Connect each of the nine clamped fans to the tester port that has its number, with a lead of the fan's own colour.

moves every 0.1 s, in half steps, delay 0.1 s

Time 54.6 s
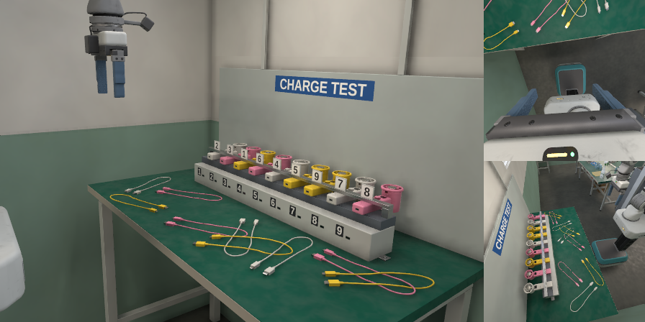C513 R427515480500600499557500418110e363438415

hold
B503500502
B510500507
B520500515
B530501525
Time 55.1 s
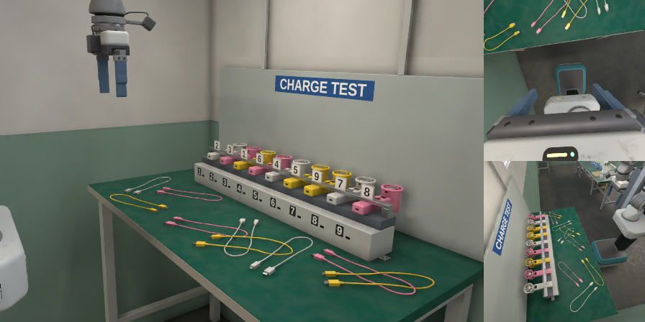C513 R428515481500600499557500418110e365438416

B538501533
B545501540
B549502545
R500500502 B550502549
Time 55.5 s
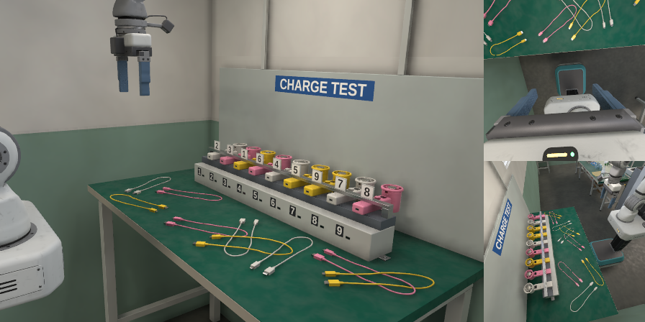C513 R436515493500600499561500421110e376438425

B550503551
R498500500 B546503549
B541504543
B532504534
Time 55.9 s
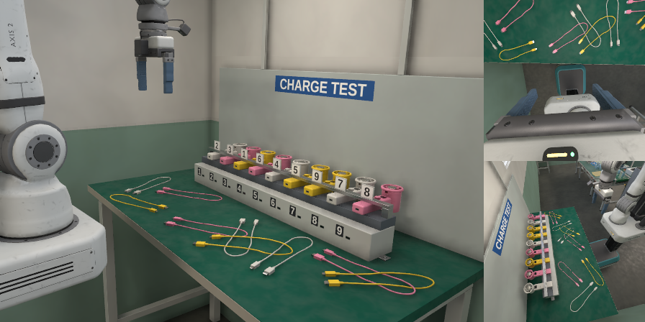C513 R445516515500600499570500428110e392438439

B523505524
B512506511
R500498498
hold
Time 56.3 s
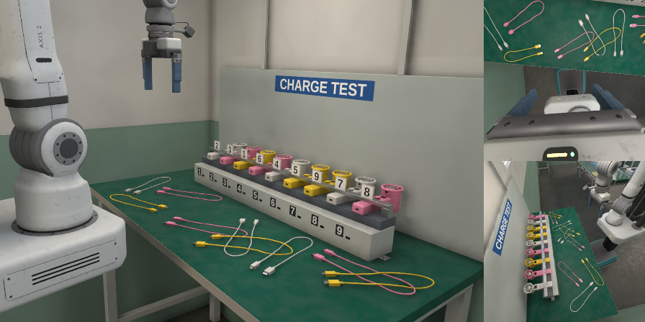C513 R447516524500600499574499433110e399438446

hold
hold
hold
hold
